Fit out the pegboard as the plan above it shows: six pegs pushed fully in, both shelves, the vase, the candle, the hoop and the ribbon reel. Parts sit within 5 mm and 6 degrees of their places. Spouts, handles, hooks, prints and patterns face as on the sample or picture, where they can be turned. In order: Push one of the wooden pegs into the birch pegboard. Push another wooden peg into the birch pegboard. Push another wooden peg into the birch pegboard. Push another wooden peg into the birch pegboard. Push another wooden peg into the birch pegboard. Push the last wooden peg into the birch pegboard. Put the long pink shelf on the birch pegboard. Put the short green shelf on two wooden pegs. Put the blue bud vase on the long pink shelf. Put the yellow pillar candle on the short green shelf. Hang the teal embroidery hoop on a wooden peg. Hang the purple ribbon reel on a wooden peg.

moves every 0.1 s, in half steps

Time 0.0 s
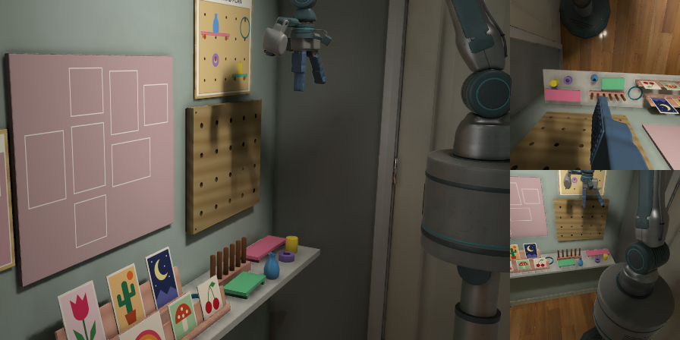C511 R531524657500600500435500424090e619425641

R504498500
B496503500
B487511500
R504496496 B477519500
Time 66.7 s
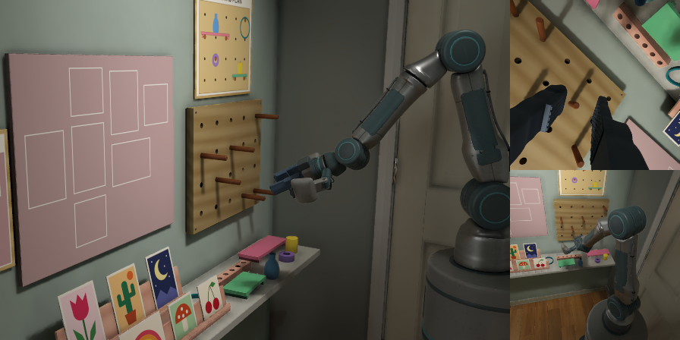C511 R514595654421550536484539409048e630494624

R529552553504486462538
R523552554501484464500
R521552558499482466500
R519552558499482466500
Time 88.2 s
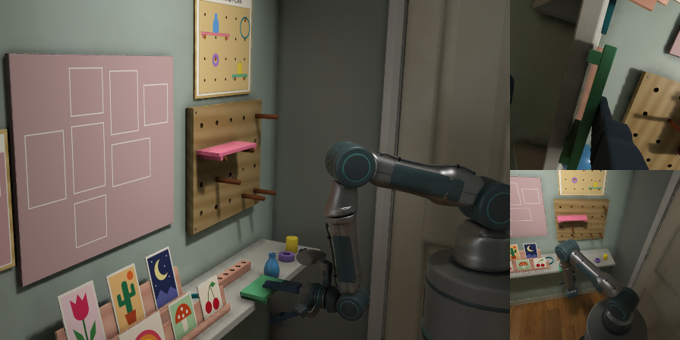C511 R510660635410501545499400500080e561564605

R502498498500500502460
R502498500500500500460
R502496500500500500460
R502498500500500500466
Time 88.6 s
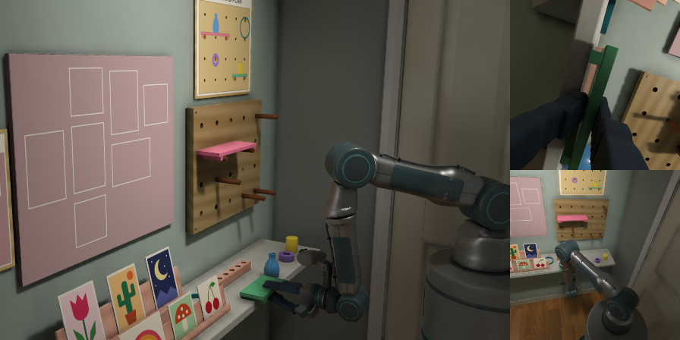C511 R510660635411501545499400500011e561565605

hold
hold
R504494500
R508474497
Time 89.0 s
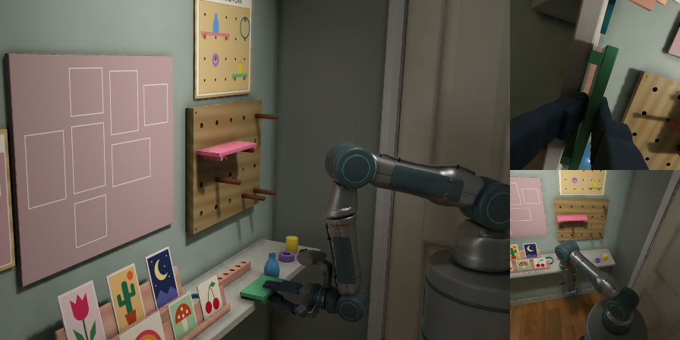C511 R510660635411501545499400500010e561565605

R515448495
R529420493
R542408498500500500500
R544408522
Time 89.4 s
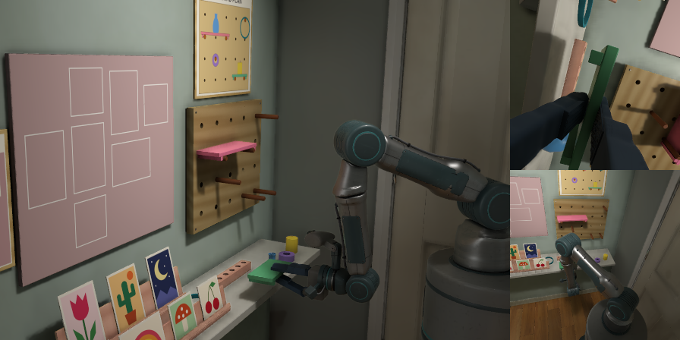C511 R516644634410502544498400501010e566551604

R537418552500502500500
R527430579
R519440592500500502500
R515444598
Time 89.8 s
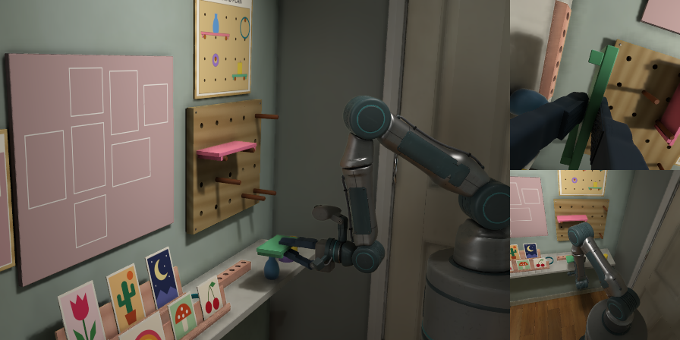C511 R521631650410502544498400501010e572536619

R513446600
R515444598502502502500
R517444598
R515444598
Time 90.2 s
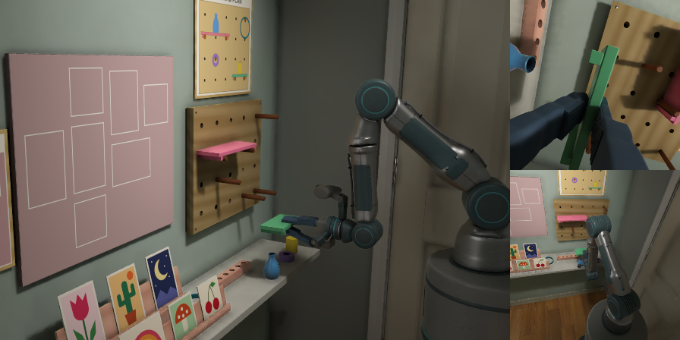C511 R524620671411502545499400501010e582526639

R515444600500500504500
R515446600
R515446598
R515444598
